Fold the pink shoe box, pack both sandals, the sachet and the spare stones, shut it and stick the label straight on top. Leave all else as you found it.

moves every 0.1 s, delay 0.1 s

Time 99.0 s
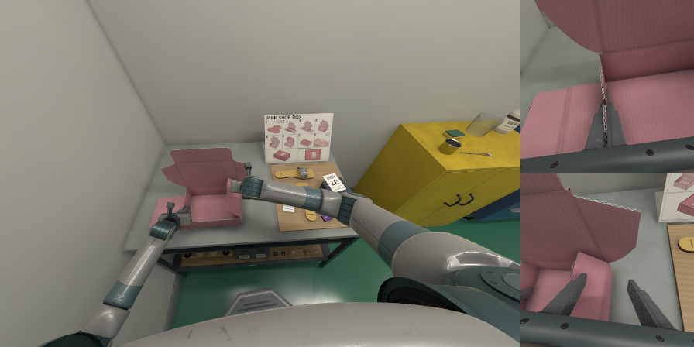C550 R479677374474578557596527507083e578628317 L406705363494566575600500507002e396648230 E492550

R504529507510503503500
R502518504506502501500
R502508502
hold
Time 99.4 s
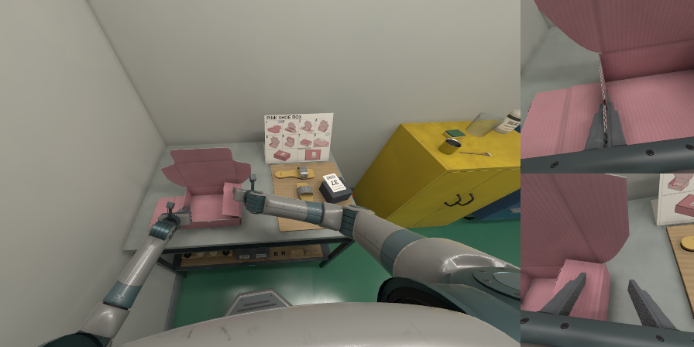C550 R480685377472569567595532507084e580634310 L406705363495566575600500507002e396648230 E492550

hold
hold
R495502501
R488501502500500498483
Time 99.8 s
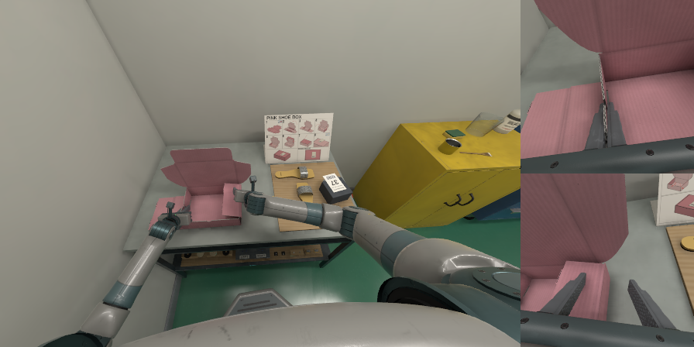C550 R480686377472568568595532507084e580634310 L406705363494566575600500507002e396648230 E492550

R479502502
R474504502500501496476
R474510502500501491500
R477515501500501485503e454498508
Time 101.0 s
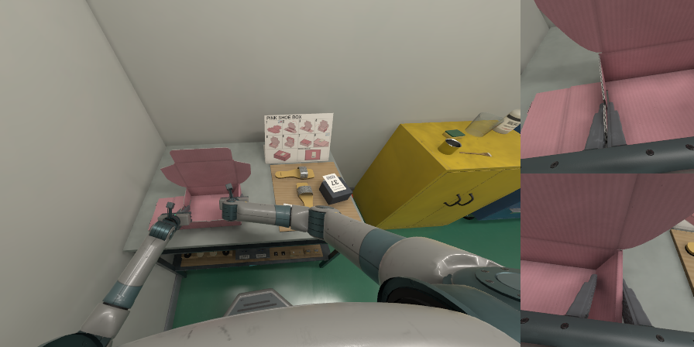C550 R471701378495572570600500507039e554635311 L405705363494566575600500508002e396648230 E492550

R508500501500500500500
R508498501500501499490e507497504
R508498501499501498490e505497505
R507498501499501498490e503497504
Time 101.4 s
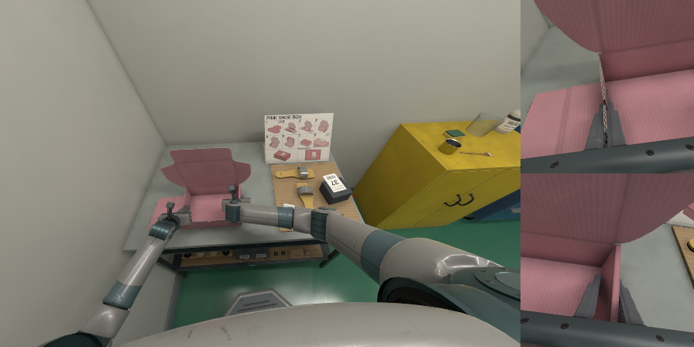C550 R473703377494572570600502508025e557636310 L406705363494566575600500507002e396648230 E492550

R506498501500501498490
R504499501500501498490
hold
R501500501500500499494
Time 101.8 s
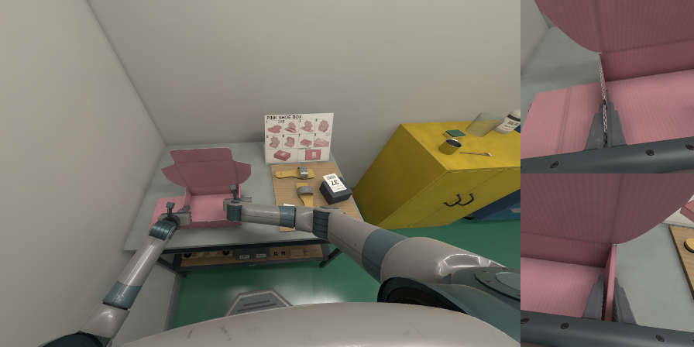C550 R474702377495572569600501507012e558635311 L406705363495566575600500507002e396648230 E492550

R501500501500500499494
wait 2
R500499501503500500500 L501508498
R500499501506500500509 L501505498
R500499501509500500500 L501501498
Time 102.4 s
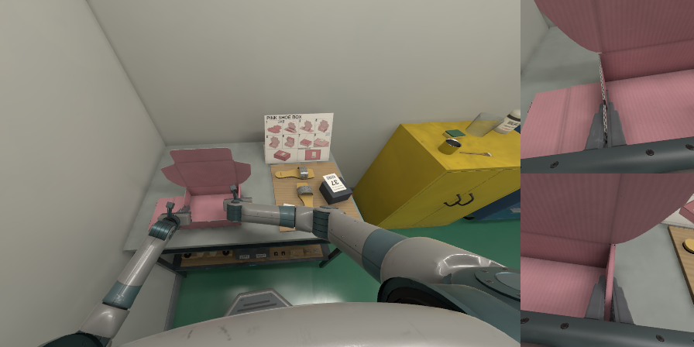C550 R475702377495572569600500507009e558635311 L406705363495566575600500507002e396648230 E492550

R500499500511500500500 L501498498
R500502498509500500500
R500505497507500500500
R500508497506500501500 L501499499
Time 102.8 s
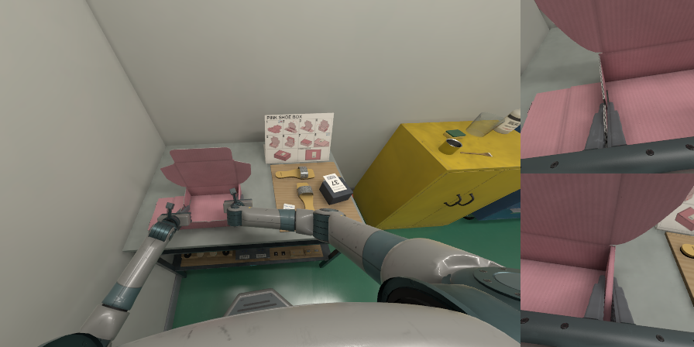C550 R475702377495566575600500507009e559637308 L406705362495565576600500507002e397648228 E492550

R500510497505500501500 L501499499
R500511497505500501500
R501512497506500500500
R501512497
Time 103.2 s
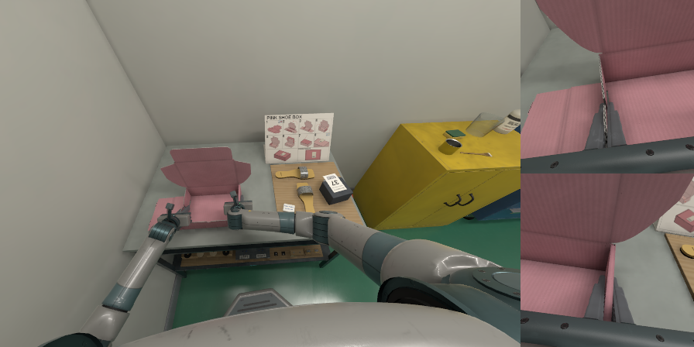C550 R475703378494563577600500508010e558638307 L406705362494565576600500507002e397648228 E492550

hold
hold
hold
hold
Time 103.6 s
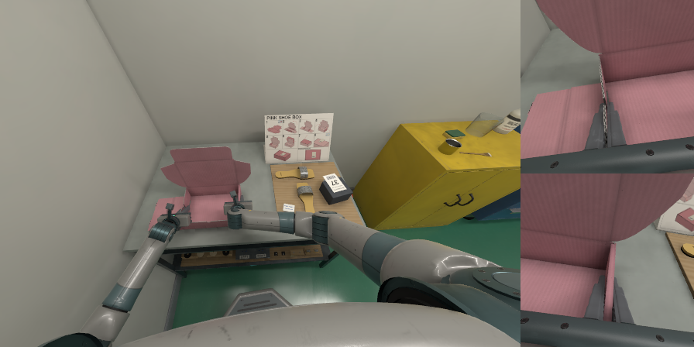C550 R474703378494564577600500508010e558638307 L406705362494565576600500507002e397648228 E492550

L500500500500500500500
hold
hold
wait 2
L501500500500500500528
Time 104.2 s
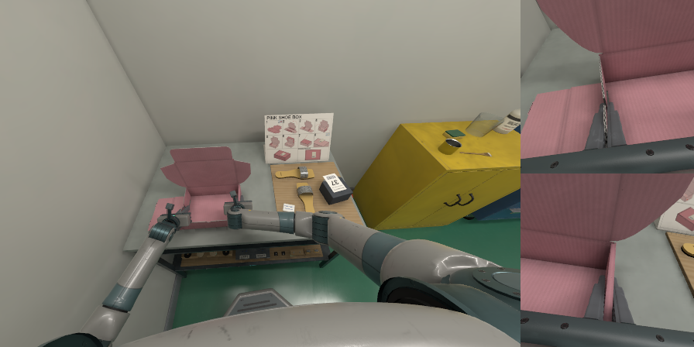C550 R474704378494564577600500508009e558638307 L406704362494565576600500508002e397648228 E492550

hold
hold
hold
R500507498506501500490 L501490497502500501500
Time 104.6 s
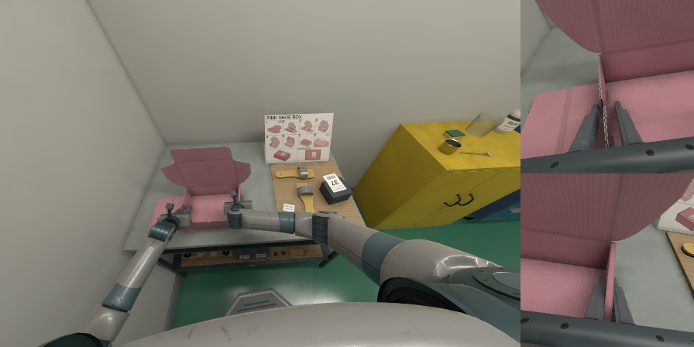C550 R474704378494564576600500508009e558638307 L406704362494565576600500508030e396648228 E492550

R499502499503500500500 L501469491503501501500
R498500500501500500500 L501448485
R498499500 L499435481501500500500
R501499500 L492439484494500499492
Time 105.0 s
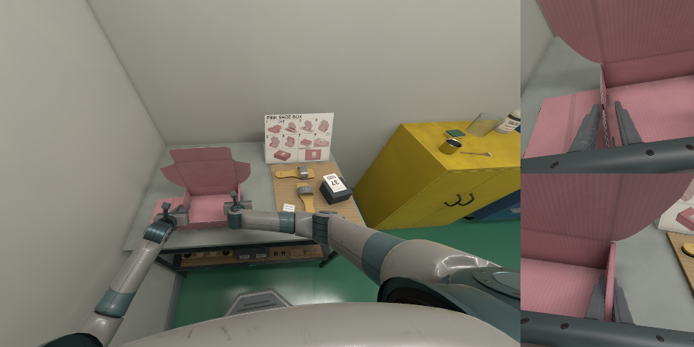C550 R474703377494564576600500508009e558638307 L406694359494563577600500507030e395647224 E492550

R508499499501501501500 L476454493483501497500
R518499498 L460472502472503495490
R528500497500501502500 L449489509464504493500
R535500497500501503500 L449501510463504492500
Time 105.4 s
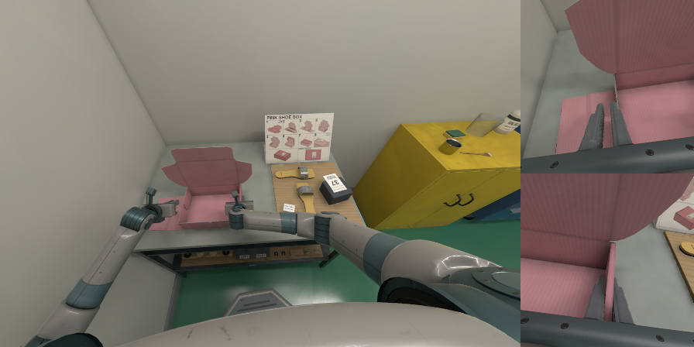C550 R477703377494564576600500507009e560638307 L398681357498576565600498506013e382639229 E492550

R539499496e539499496 L458509508467503492500
R541499495501502504500e540498496 L471515504474503493500
R542499495501502504500 L483520501481502494500
R540499495 L490525499486502495500
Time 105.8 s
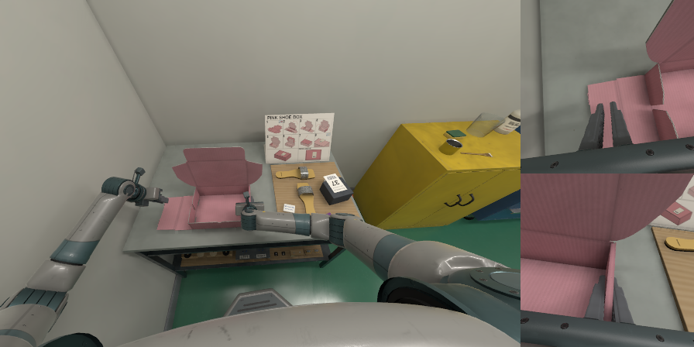C550 R490704375494565576600503506009e572638304 L385685359507594534600491504013e371627250 E492550

R535499496501501503500 L494530499489501495500
R528499497501501503500 L497534499491501497500
L499538500493500498500
R509499499 L501537499495500499500
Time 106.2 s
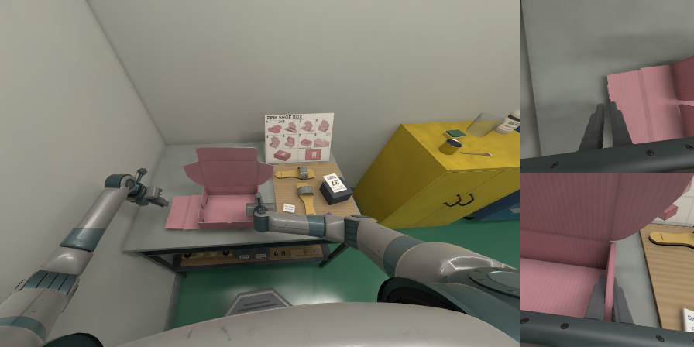C550 R500703374493564576600506505009e584637303 L383695359512597522599486504013e373626259 E492550

L501532499497500500500
L501523499
L501513499
hold
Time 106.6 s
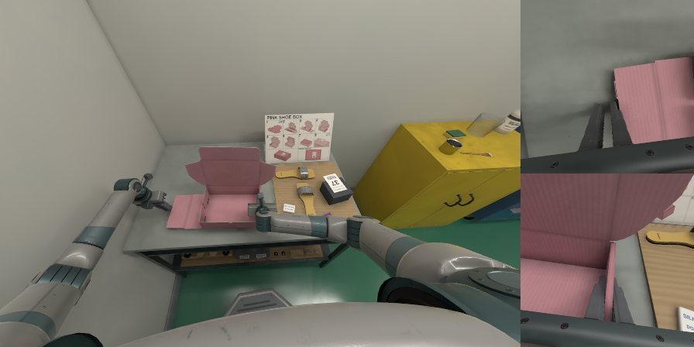C550 R501703374493564576600506504009e586637302 L383705359513597518599486504013e378628262 E492550

hold
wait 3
L501498499
R503499499 L502497499
hold
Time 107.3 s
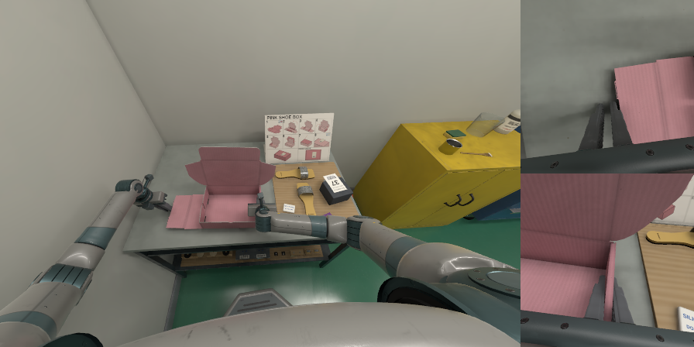C550 R501703374493564576600506504009e586637302 L383706359513597518599486504013e378628262 E492550

hold
hold
hold
L507498499500500500494
L512496500501500500487
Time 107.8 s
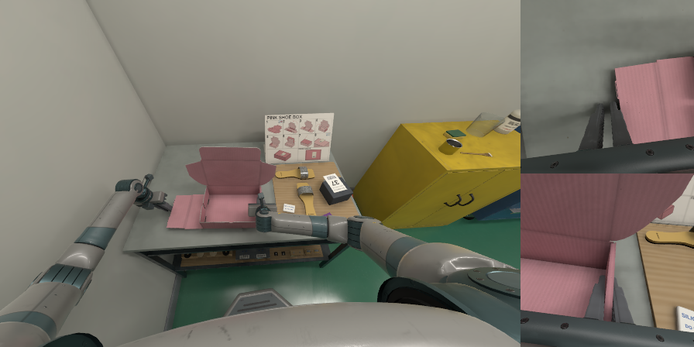C550 R502703374493564576600506504009e586637302 L383705359513597518599486504013e378628262 E492550

R501499500501500500500 L516494500502500500500
R501499500501500499500 L515493500
R501499500501500498500 L512491500502500500500
R500499499501500497500 L510488500502500500500
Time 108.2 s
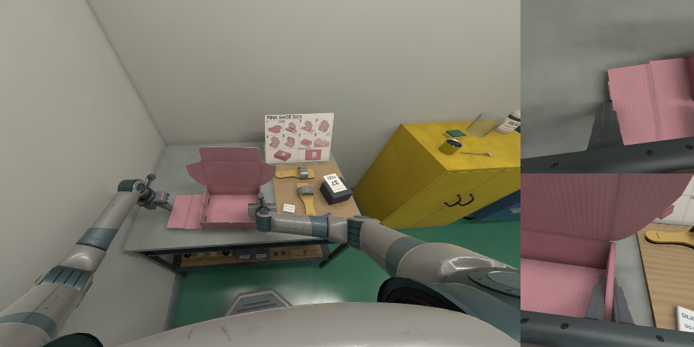C550 R502703374493564576600506504009e586637302 L387704360513597520599486504000e378629261 E492550

R498499499501500496500 L512479500503500500500
R497499499501500497500 L516469500504500500500
R496499499501500498500 L520460500505499499500
R497499499 L525457500505499499500
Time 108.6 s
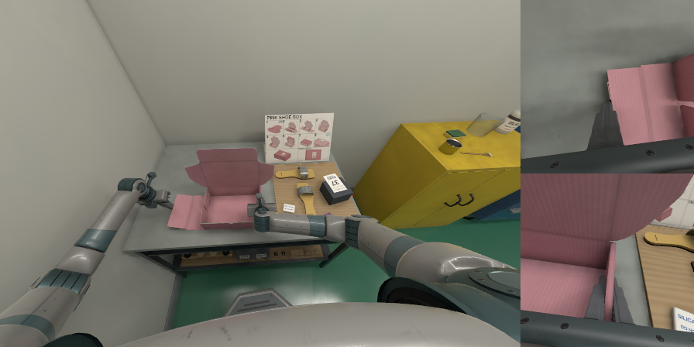C550 R502704374497565576600500504009e584637303 L389699360512597523599487504000e377629259 E492550

L529457500505499499500
R499499499501500500500 L533459500506500499500
R499499499 L536462500506500500500
L539465500506500500500
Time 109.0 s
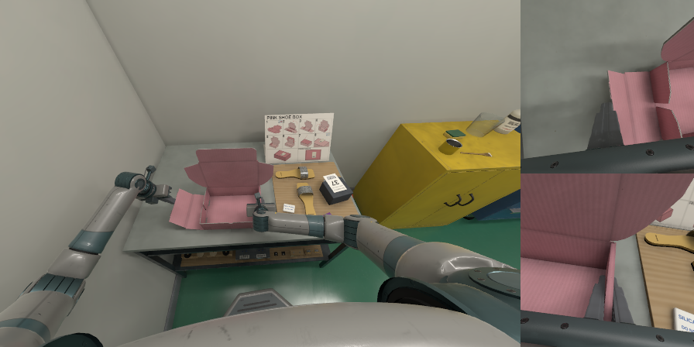C550 R502704374497565576600500504009e583637303 L397686360511595528599487505000e376629257 E492550

L543468501506499500500
L545472501506499499500
L548476501506499499500
L548481501507500499510
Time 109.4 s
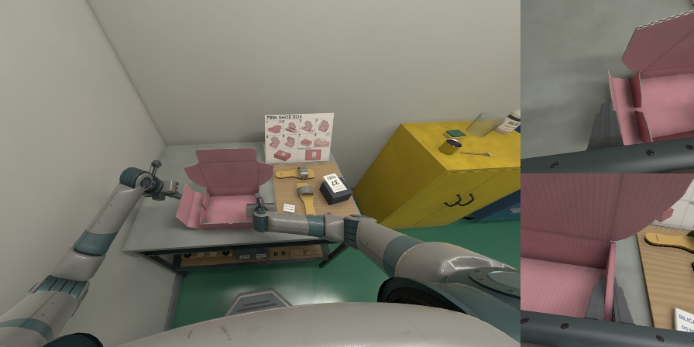C550 R501703374497565576600500504009e583637303 L411674361511593536599487505000e379631258 E492550

L548487503509499498509
L544494505511499497529
L533505511514498493500
L520515516517497489540
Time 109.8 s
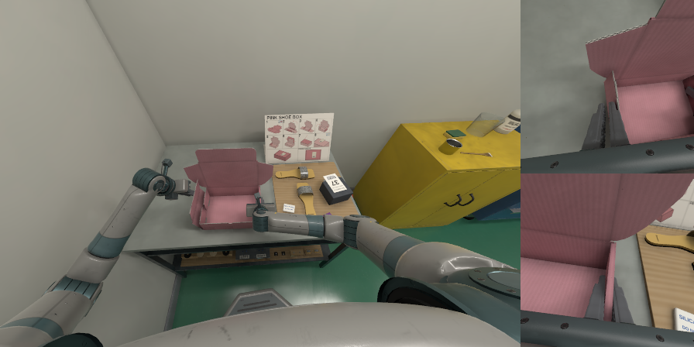C550 R501703374497565576600500504009e583637303 L423670362511589543599485505012e384635258 E492550

L506525516517496489530
L497530514517496490532
L493534511516496494500
L493535510515496496500
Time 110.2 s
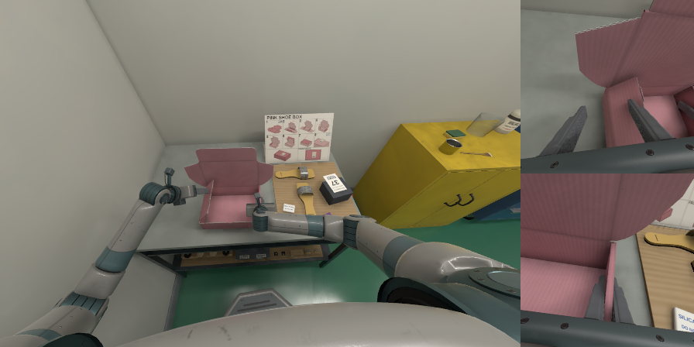C550 R501704374497565576600500504009e583637303 L428677367519579559596473504084e388641248 E492550

L495527506511496499500
hold
L498507500503499501500
L499503500
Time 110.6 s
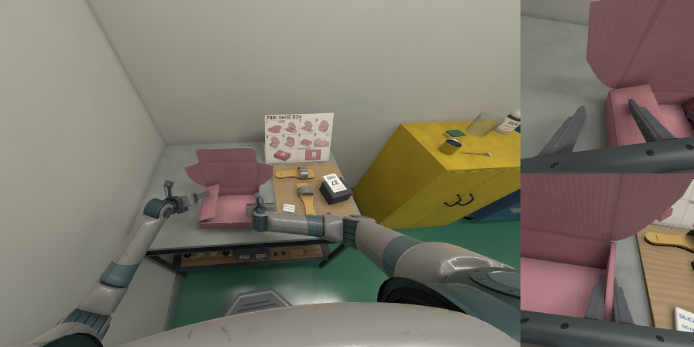C550 R501704375497565576600500504009e582638303 L426685370520569570595468504085e392645240 E492550

hold
hold
hold
L506501500
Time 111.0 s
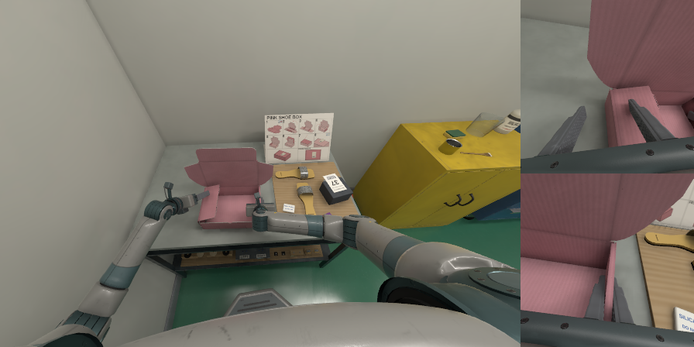C550 R501704374498565576600500503009e582638303 L426686370520568571595468503085e392645240 E492550

L513501502499499501482
L522501503499499502500
L527504503499499504491
L528508503499500509500
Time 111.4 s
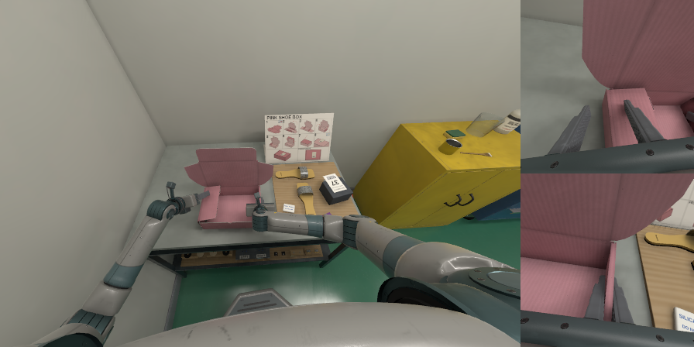C550 R501704375498565576600500503009e582638303 L429686370520568570595468504067e394646241 E492550

L525514502499500515503
L517522501499500518500
L509527500499500519500
L501531499499500518500
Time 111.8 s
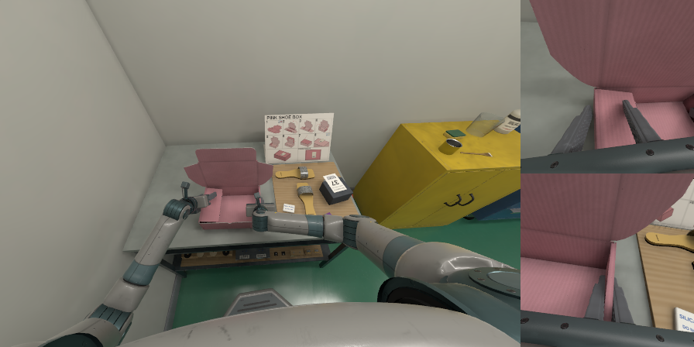C550 R501703374497565576600500504009e582637303 L437690371511571570598480504061e404650243 E492550

L497532498499500516488
L494530499499500511500
L494526498499500506485
L493517499
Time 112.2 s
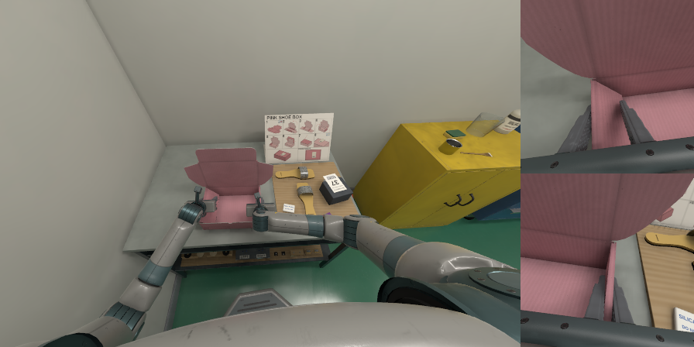C550 R501704374497565576600499504009e583637303 L436699371498572570600498504050e410652244 E492550

L494511499499500500490
L492502499500500500487
L492499499500500500490
L492498499500500500490
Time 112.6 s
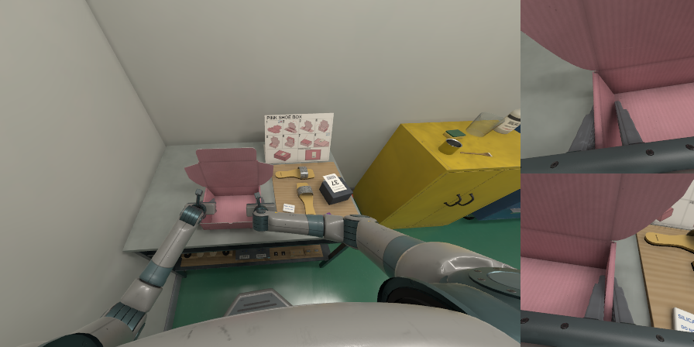C550 R501704374497565576600500504009e583637303 L434702371497572569600500504030e410652243 E492550

L493498499499500501490
L495499499499500502490
L497499500500500502490
L498499500500500502490
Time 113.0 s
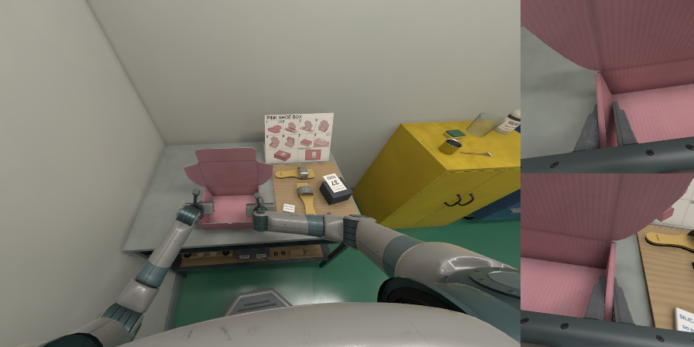C550 R501704374497565576600500504009e583637303 L432702371498572569600499504019e408651243 E492550

L499500500500500502491
L499500499500500502492
L500500499500500502494
L502500499500500500495
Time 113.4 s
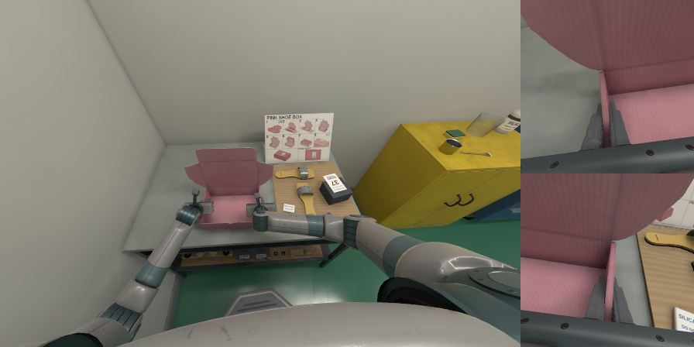C550 R501704374497565576600500504009e583637303 L431702371497572570600500504009e408651243 E492550

L502500499499500500495
hold
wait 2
L502500499502500500505
L502500499505500500509
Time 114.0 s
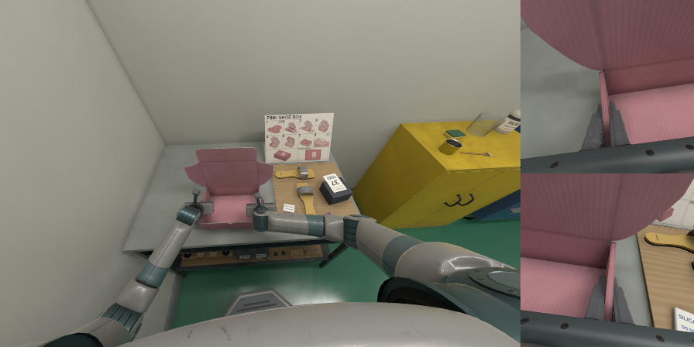C550 R501704374497565576600500504009e583637303 L431702371497572570600500504009e408651243 E492550

L502500499508500500500
L502500498510500500500
L502502498509500500500
L502505498507500500500
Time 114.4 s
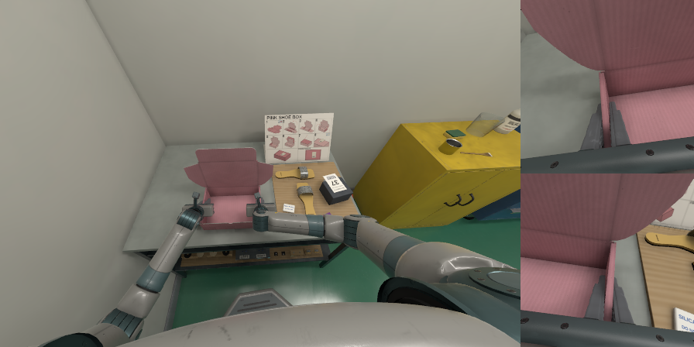C550 R501704374497565576600500505009e583637303 L431702371496566575600500505010e410653239 E492550

L502508498506501500500
L502509498505501500500
L502510498505501500500
L502511497505501500500
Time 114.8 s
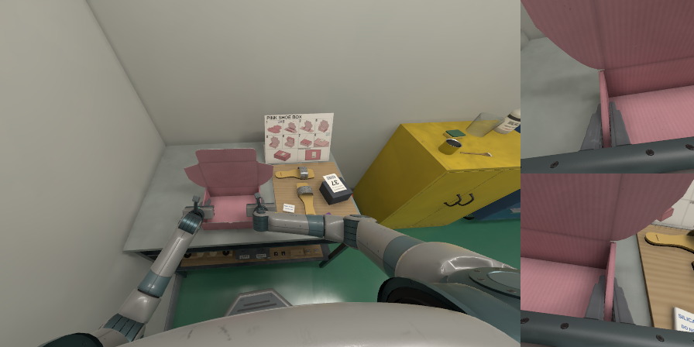C550 R501704374497565576600500505009e583637304 L431703371496563578600501505010e411653237 E492550

L502511497
hold
hold
hold
